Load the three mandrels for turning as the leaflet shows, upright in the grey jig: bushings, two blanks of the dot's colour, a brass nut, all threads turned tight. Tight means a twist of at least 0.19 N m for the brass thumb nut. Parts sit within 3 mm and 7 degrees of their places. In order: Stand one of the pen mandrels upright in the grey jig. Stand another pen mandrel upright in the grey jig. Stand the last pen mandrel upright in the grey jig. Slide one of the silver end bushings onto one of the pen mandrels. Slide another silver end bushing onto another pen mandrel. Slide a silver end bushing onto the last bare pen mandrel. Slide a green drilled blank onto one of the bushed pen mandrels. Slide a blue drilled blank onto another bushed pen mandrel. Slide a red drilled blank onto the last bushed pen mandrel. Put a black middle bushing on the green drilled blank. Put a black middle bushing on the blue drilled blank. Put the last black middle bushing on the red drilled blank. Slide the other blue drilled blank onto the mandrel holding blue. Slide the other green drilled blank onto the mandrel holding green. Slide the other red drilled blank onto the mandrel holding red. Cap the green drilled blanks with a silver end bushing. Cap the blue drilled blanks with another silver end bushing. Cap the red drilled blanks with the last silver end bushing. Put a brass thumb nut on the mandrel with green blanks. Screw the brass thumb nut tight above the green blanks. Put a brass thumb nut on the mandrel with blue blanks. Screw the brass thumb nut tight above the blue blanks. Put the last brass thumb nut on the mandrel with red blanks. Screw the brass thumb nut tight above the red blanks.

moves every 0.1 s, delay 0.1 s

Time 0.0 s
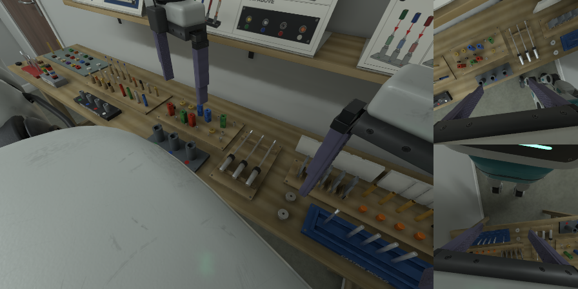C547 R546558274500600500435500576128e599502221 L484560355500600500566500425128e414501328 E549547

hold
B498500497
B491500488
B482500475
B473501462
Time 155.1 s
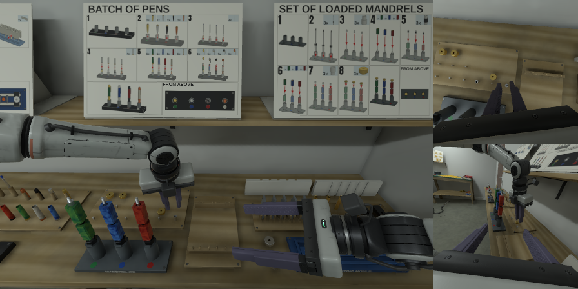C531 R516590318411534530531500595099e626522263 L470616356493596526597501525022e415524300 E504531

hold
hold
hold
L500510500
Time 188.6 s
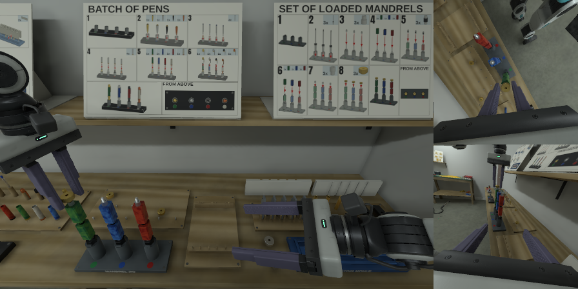C531 R516590318411534529531500595099e625522263 L422578327500600500474500404033e378521267 E504531

L500500500499443500500
L500500500500443500500
L500501500500444500500e501496499
L500500500500444500500
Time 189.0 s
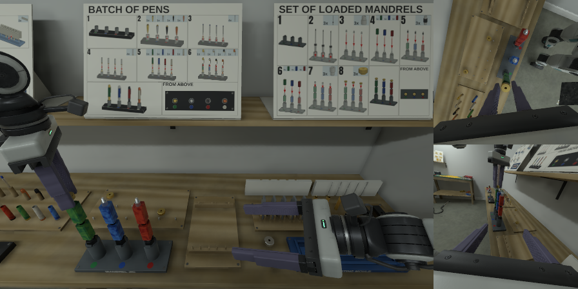C531 R516590318411534529531500595099e625522263 L422578327500600500555500417033e378520267 E504531

L500499500500443500500
L500500500500443500500e501495499
L500500500500444500500
L500499500500444499500
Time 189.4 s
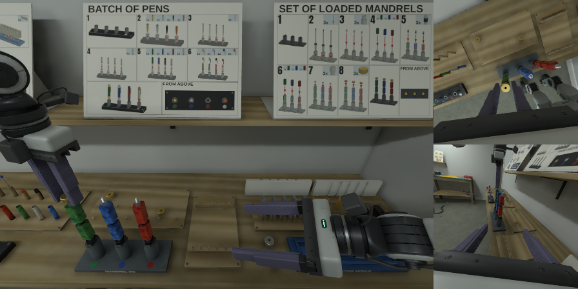C531 R516590318411534529531500595099e626522263 L422578327500600500599500487033e378518266 E504531

L500500500500444499500
L500500500500443500500e501495499
L500500500500443500500
L500500500500444500500
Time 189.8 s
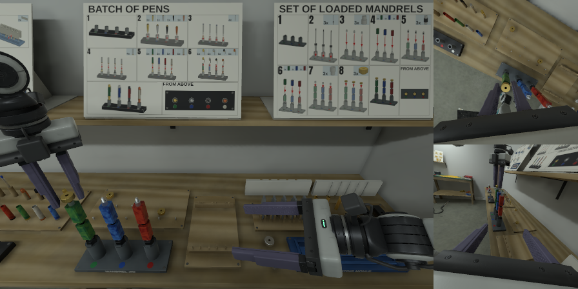C531 R516590318411534529531500595099e626522263 L422578327500600500575500566033e378517266 E504531

L500501500500444500500e501496499
L500500500500443500500
L500499500500443500500e501495498
L500500500500444499500
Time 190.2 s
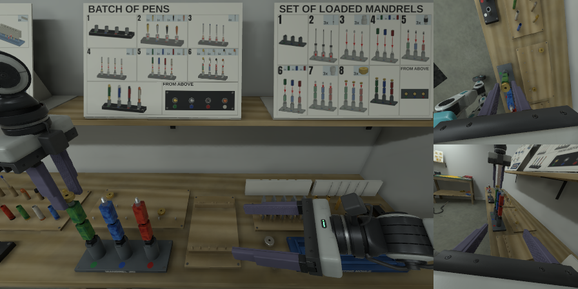C531 R516590318411534529531500595099e626522263 L422578327500600500499500600033e379515266 E504531

L500500500500448500479
L500500500500467500500e501496499
L500500500
hold
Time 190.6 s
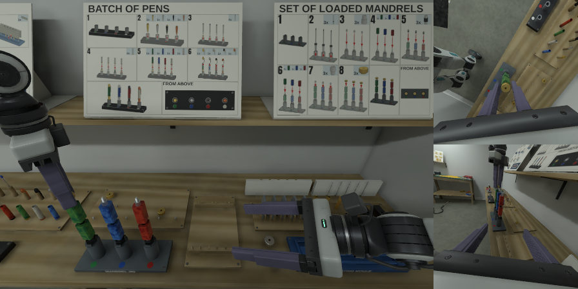C531 R516589318411534529531500595099e626522263 L422578327500600500437500577033e379513265 E504531

L500500500500500500500
hold
L500500500500504500500
L500500500500524500500
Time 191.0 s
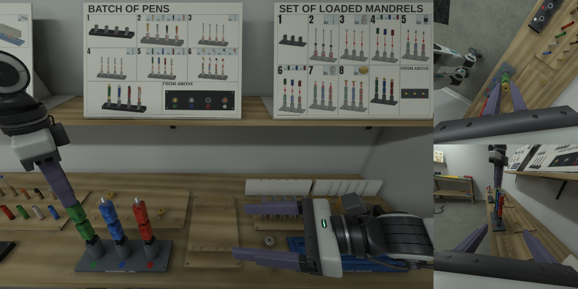C531 R516589318411534529531500595099e626522263 L422578327500600500433500575024e379513265 E504531

L500500500500545500500
L500500500500554500500e499502500
L500500500500556500500
L500500500500557500500
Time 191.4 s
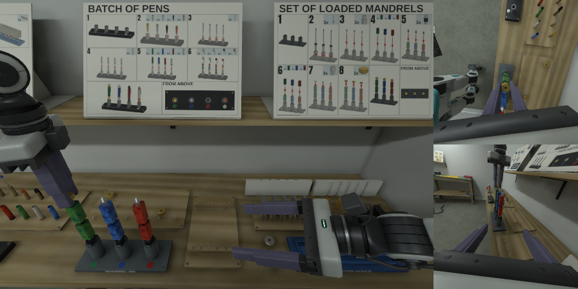C531 R516589318411534529531500595099e626522263 L422578327500600500483500599024e379515266 E504531

L500500500500557500500
L500500500500556500500e499502500
L500500500500556500500
L500500500500557500500
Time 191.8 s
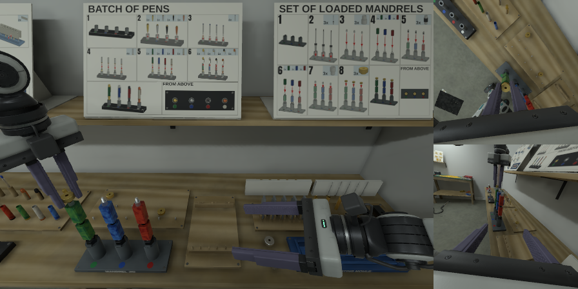C531 R516590318411534529531500595099e626522263 L422578327500600500563500577024e378517266 E504531

L500500500500557500500e499503500
L500500500500557500500
L500500500500556500500
L500500500500556500500e500502501
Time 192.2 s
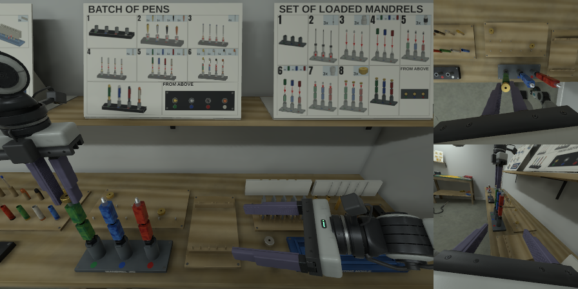C531 R516590318411534529531500595099e626522263 L422578327500600500599500513024e378518266 E504531

L500500500500557500500
L500500500500557500500
L500500500500556500500e500502501
L500500500500556500500
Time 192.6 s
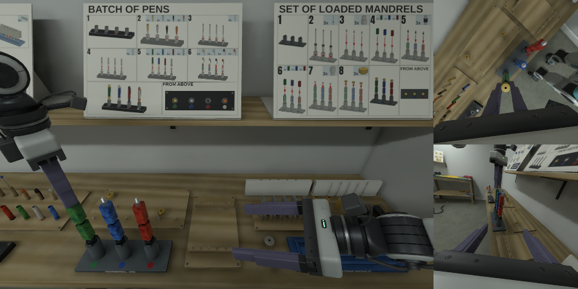C531 R516590318411534529531500595099e626522263 L422578327500600500568500426024e378520267 E504531

L500500500500557500500
L500500500500557500500e500501500
L500500500500557500500
L500500500500557500500
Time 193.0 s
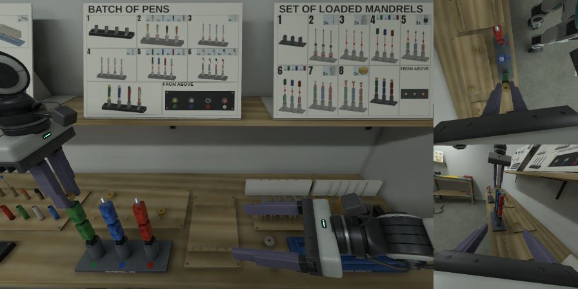C531 R516590318411534529531500595099e626522263 L422578327500600500489500401024e378520267 E504531

L500500500500556500500
L500500500500556500500e500501501
L500500500500557500500
L500500500500557500500
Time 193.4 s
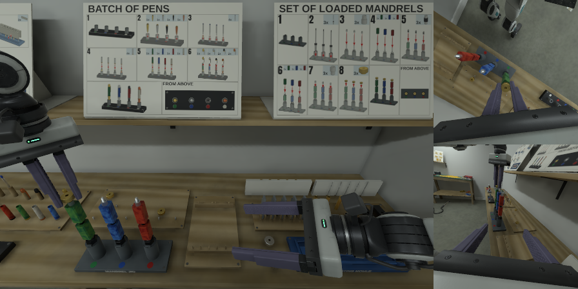C531 R516590318411534529531500595099e626522263 L422578327500600500418500443024e378522267 E504531

L500500500500556500500e500501500
L500500500500556500500
L500500500500553500500
L500500500500533500500
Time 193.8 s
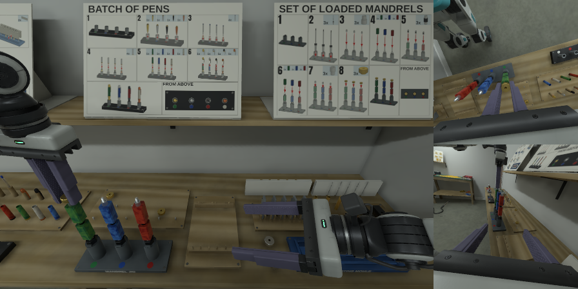C531 R516590318411534529531500595099e626522263 L422578327500600500403500524024e377523268 E504531

L500500500500512500500
hold
hold
L500500500500500500510
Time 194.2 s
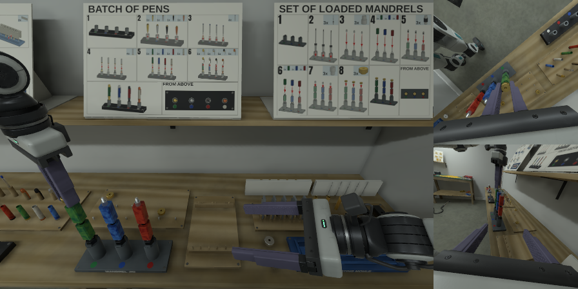C531 R516590318411534529531500595099e626522263 L422578327500600500415500552024e377524268 E504531

hold
hold
hold
L500500500500496500500
L500500500500476500500e501496500
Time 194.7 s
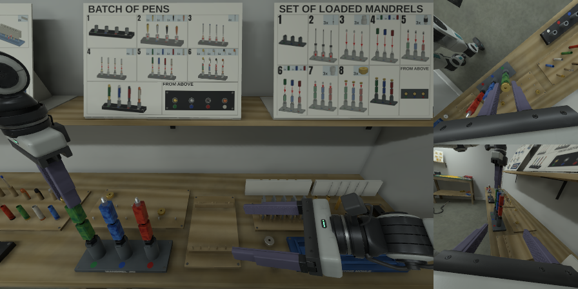C531 R516590318411534529531500595099e626522263 L422578327500600500415500552034e377524268 E504531

L500500500500455500500
L500500500500445500500
L500501500500443500500e500497499
L500500500500443500500
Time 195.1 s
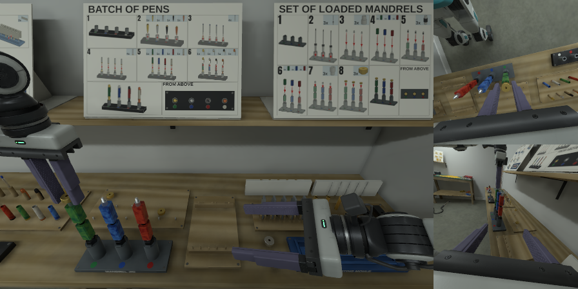C531 R516590318411534529531500595099e625522263 L422579327500600500400500498034e377523268 E504531

L500499500500444500500
L500500500500444500500e501496499
L500500500500443500500
L500500500500443500500
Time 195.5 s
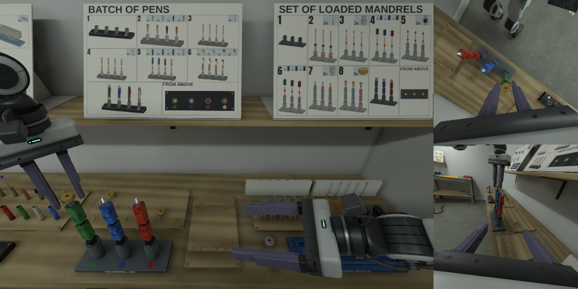C531 R516590318411534529531500595099e626522263 L422579327500600500436500424034e378521267 E504531

L500500500500444500500e500497499
L500500500500444500500
L500500500500444500500
L500500500499443500500e501496500
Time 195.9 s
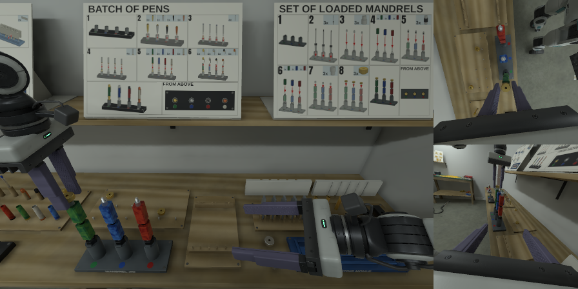C531 R516590318411534529531500595099e626522263 L422579327500600500515500401034e378520267 E504531

L500500500499443500500
L500500500500444500500
L500500500500444500500e500496498
L500500500500443500500
